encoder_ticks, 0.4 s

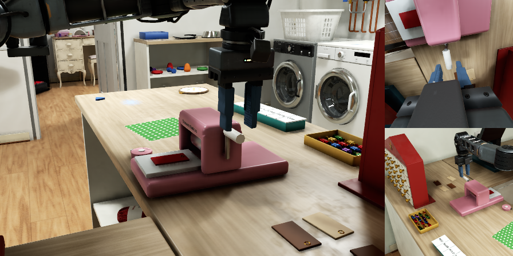R joints -9 97 88 105 83 93 -4, 708 -327 146, 0 5 -100, 100 -4 0, 36. Torso joints 235. Camera 389 -886 328, 37 88 -29, 92 -39 -1
1950,3149,3048,3239,2989,3110,2001,36,235

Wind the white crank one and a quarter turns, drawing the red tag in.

1947,3130,3070,3250,3013,3092,1995,36,235
